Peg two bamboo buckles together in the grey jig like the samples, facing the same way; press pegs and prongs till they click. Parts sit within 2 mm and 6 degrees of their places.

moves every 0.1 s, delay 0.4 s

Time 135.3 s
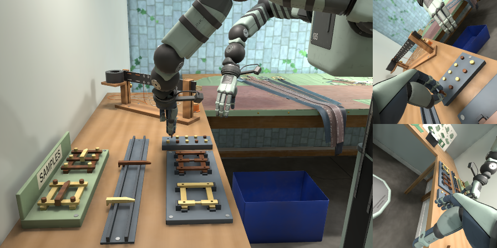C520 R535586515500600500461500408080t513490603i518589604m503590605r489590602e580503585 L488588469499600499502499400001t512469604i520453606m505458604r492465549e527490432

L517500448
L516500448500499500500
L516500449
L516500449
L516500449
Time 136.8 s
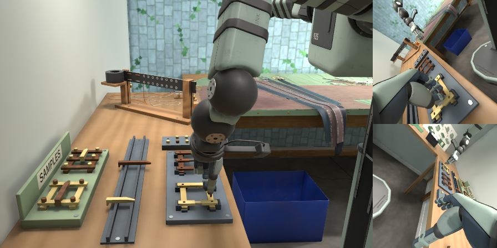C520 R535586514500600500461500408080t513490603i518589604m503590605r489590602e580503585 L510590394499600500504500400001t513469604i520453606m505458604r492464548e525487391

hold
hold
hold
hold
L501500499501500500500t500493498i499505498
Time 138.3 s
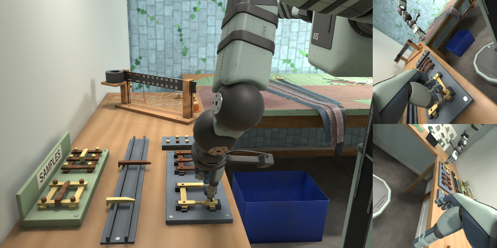C520 R535586514500600500461500408080t513490603i518589604m503590605r489590602e580503585 L510591393498600506504506400000t511468604i521453606m505458604r492464548e526490386

hold
Lt503491497i498507497m500502499
L501500499t503487495i497510496m499504498
L502501498t503486495i497510497
Lr500500499
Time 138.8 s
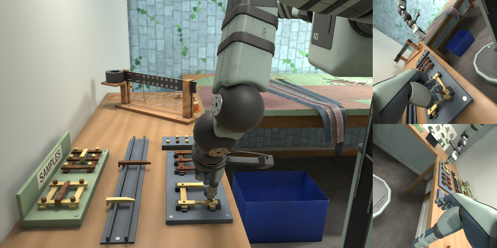C520 R535586514500600500461500408080t513490603i518589604m503590605r489590602e580503585 L511591393498600506504506400000t511468604i521453606m505458604r492464548e526490386

L501501498
hold
hold
hold
hold
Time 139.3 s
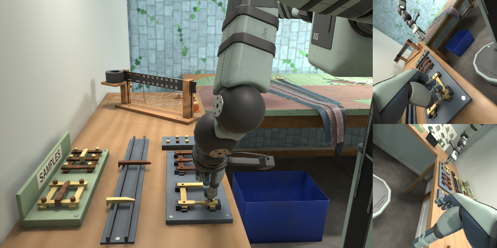C520 R535586514500600500461500408080t513490603i518589604m503590605r489590602e580503585 L511592393498600506504506400000t510466603i520452606m504459603r492464547e526491386

hold
hold
hold
hold
L501501500
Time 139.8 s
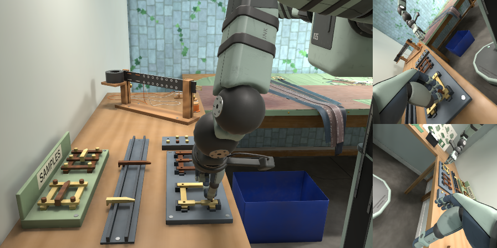C520 R535586514500600500461500408080t513490603i518589604m503590605r489590602e580503585 L511592392498600506504506400000t510466603i520452607m504459603r492464547e526491386

L501502500m500504498
L501503499
L501503499
L501503499
L501502499
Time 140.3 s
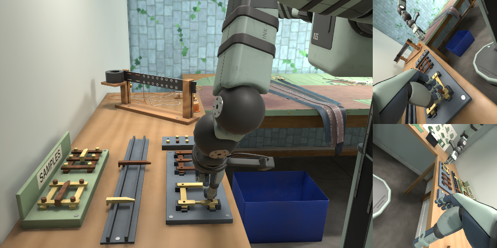C520 R535586514500600500461500408080t513490603i518589604m503590605r489590602e580503585 L511592392498600506504506400000t510465603i520452607m504459603r492464547e526491386

L501502498
hold
hold
hold
Lt504487495i497512495
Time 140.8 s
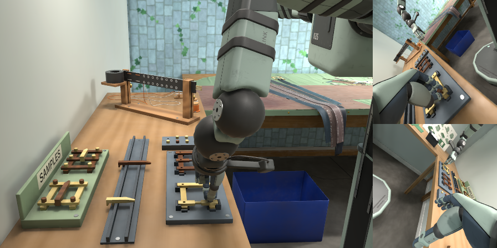C520 R535586514500600500461500408080t513490603i518589604m503590605r489590602e580503585 L511593392498600506504506400000t510465603i520452607m504459603r492464547e526492385

L501501500
L501501501
hold
hold
hold
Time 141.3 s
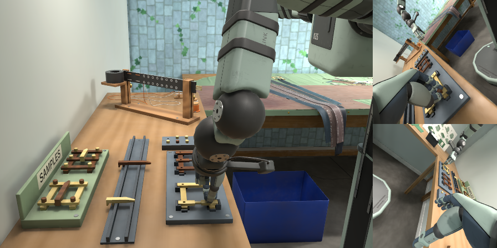C520 R535586514500600500461500408080t513490603i518589604m503590605r489590602e580503585 L511593392498600506504506400000t510465603i520452607m504459603r492464547e526492385

L501501499
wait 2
Lt503489496i499510496
Lt501496499i500504499m500501500
Lt500501500i499500500m500499500
Li499499500
Lt500501500i499499500m500499500
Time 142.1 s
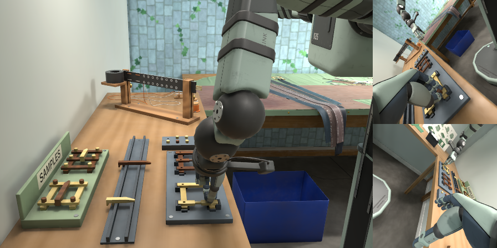C520 R535586514500600500461500408080t513490603i518589604m503590605r489590602e580503585 L511594392498600506504506400000t510465603i520452606m504459603r492464547e525492385

Lt500501500i499499500m500499500
Lt500503500i499498500m500497500
L501499500t501507500i499494499m500493501r500501502
Li500495498m500492501r500501504
Lt502504501i500498499m501493501r500502505
Li501501500m501496501r500501505
